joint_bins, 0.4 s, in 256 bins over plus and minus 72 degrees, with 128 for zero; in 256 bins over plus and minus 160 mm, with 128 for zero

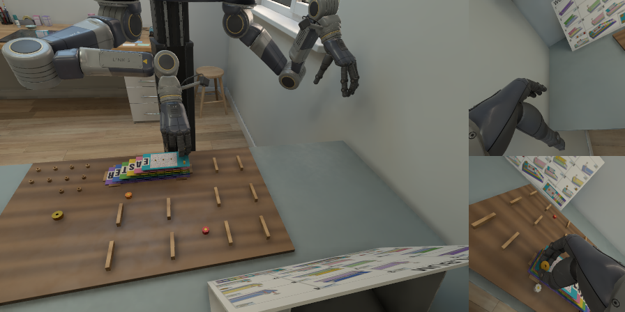R joints 46 80 -101 122 38 -85 90, 433 -141 872, 0 1 -100, 99 -16 0, 13, tips 16 34 124, 24 61 125, 6 62 125, -10 41 58, -22 41 52. L joints 48 59 -30 106 38 -111 13, 495 337 1033, 4 1 -100, -99 -10 -4, 96, tips 15 12 123, 21 -106 124, 4 -106 125, -13 -107 122, -28 -104 102. Torso joints 525. Base. Camera 1000 -305 1311, -67 41 -62, 47 88 8

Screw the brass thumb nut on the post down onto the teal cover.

106 126 135 115 139 93 172 1 127 123 130 129 131 129 128 131 129 128 128 128 128 129 128 128 129 128 128 128 127 128 255 128 128 128 128 128 128 128 128 128 128 128 128 128 128 128 126 128 128 128
